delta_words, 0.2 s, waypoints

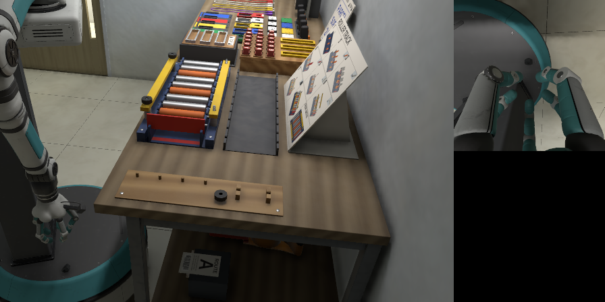R -480 978 928, 0 100 0, -88 0 -47, 46, tips 0 -31 146, 29 -10 147, 18 25 146, -18 25 146, -29 -10 147. Base. Camera 1425, 3 56 83, 100 -6 0

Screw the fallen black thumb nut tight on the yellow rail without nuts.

R left 1 down 8 away 2 tipaway 0 close 1t500500500i500500500m500500500r500500500l500500500 B500500500
